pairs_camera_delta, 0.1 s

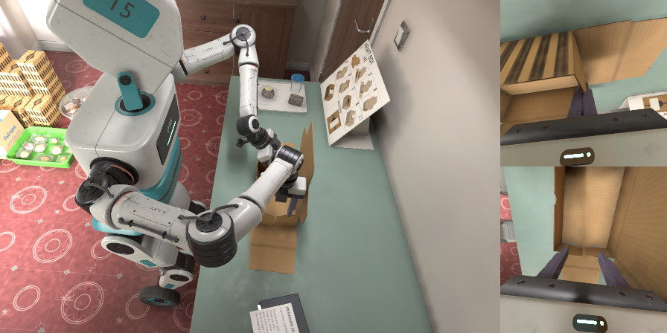R 84 142 962, -6 62 78, 99 12 -3, 75. L 142 8 1140, 58 55 60, 10 -78 62, 1. Base. Camera 927, 5 -62 -78

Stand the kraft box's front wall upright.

R: position x=-2 y=+8 z=+7 rotation rx=-0.2 ry=+0.0 rz=-0.1 grip=+1 | L: position x=+0 y=+0 z=+1 rotation rx=+0.1 ry=-1.0 rz=+1.4 grip=-1 | base forward=+0 left=+0 turn_left=+0.0
